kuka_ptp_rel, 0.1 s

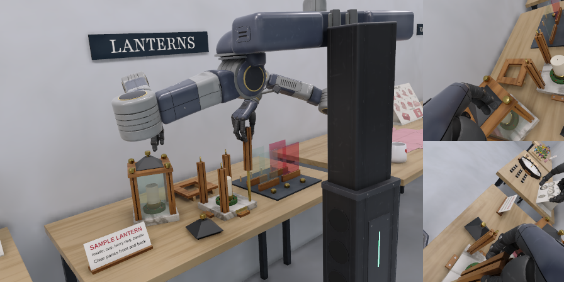R joints 30 61 -71 97 87 -85 -43, 393 -12 287, 0 -3 -100, -23 97 -3, 19, tips 14 31 126, 23 66 125, 3 65 124, -10 40 66, -21 39 59. L joints 94 81 -84 109 96 -63 -19, 411 341 325, 0 -1 -100, -85 52 0, 62, tips 15 -8 125, 24 -85 125, 6 -85 126, -10 -40 66, -21 -39 60. Torso joints 694. Base. Camera -669 716 591, 86 -46 -23, -49 -87 -8

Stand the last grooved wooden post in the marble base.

R: PTP_REL {A1 0.56, A2 -2.08, A3 -1.59, A4 -0.62, A5 -2.00, A6 1.22, A7 -1.59}
R: GRIP(4.0)
L: GRIP(62.2)
